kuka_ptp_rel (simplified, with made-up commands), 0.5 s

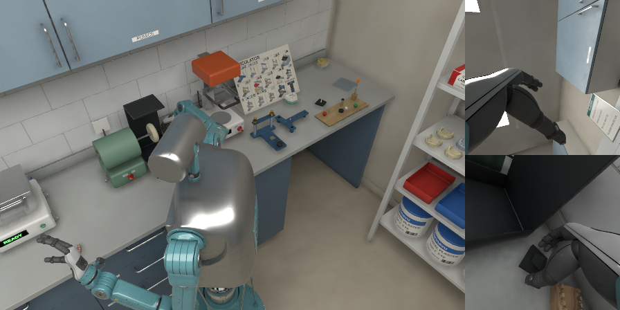R joints -3 55 35 61 65 -60 -29, 339 -724 922, -1 0 -100, 95 -32 -1, 64, tips 15 8 125, 24 86 126, 7 86 125. L joints 4 7 -2 119 3 21 -2, 498 217 1237, 97 -6 22, 23 9 -97, 96, tips 15 12 123, 21 -106 124, 4 -106 125. Torso joints 386. Base. Camera -177 773 2232, 9 -71 -70, -100 -9 -3

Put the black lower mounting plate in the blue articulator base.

R: PTP_REL {A1 0.51, A2 -0.40, A3 -0.59, A4 -0.93, A5 0.05, A6 0.74, A7 -0.76}
R: GRIP(62.6)
R: SET_thumb({thumb_x 0.0, thumb_y 1.0, thumb_z 0.0})
R: SET_middle({middle_x 0.0, middle_y -1.5, middle_z -0.1})
